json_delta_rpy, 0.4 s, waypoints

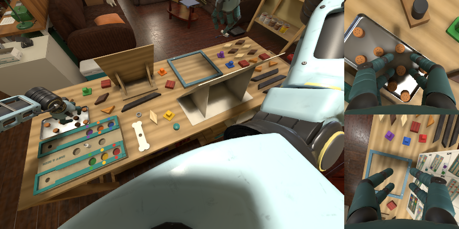R 544 -531 291, 6 -34 -94, -98 -17 0, 32, tips 19 -24 131, 19 24 131, -19 24 131, -19 -24 131. L 611 296 34, 37 22 -90, 51 -86 0, 32, tips 19 24 132, 19 -24 131, -19 -24 131, -19 24 131. Base. Camera 112 -32 558, 42 -23 -88, -47 -88 0

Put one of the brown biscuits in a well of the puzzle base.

{"right": {"position": {"x": 0.0, "y": 0.3, "z": 0.4}, "thumb": {"thumb_x": 0.0, "thumb_y": -0.5, "thumb_z": -0.2}, "index": {"index_x": 0.0, "index_y": 0.3, "index_z": 0.1}, "middle": {"middle_x": 0.0, "middle_y": 0.3, "middle_z": 0.1}, "ring": {"ring_x": 0.0, "ring_y": -0.3, "ring_z": 0.1}}, "left": {"position": {"x": 0.0, "y": -0.2, "z": -9.9}, "rotation": {"roll": -0.1, "pitch": -0.1, "yaw": 0.0}, "thumb": {"thumb_x": 0.0, "thumb_y": 0.2, "thumb_z": 0.0}, "index": {"index_x": 0.0, "index_y": -0.3, "index_z": 0.1}, "middle": {"middle_x": 0.0, "middle_y": -0.3, "middle_z": 0.1}, "ring": {"ring_x": 0.0, "ring_y": 0.3, "ring_z": 0.1}}, "base": {"forward": 0.0, "left": 0.2, "turn_left": 0.0}}
